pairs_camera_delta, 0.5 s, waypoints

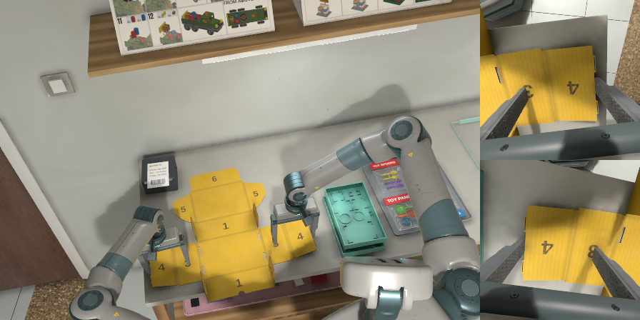R 176 250 1699, 4 67 74, -98 18 -11, 117. L -231 335 1663, 12 65 75, -97 23 -5, 116. Base. Camera 1473, -7 -66 -75

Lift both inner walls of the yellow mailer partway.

R: position x=-43 y=-48 z=-67 rotation rx=-2.3 ry=-8.8 rz=+7.4 grip=-27 | L: position x=+30 y=-63 z=-60 rotation rx=+2.6 ry=+8.3 rz=-7.7 grip=-26 | base forward=+0 left=+0 turn_left=+0.0
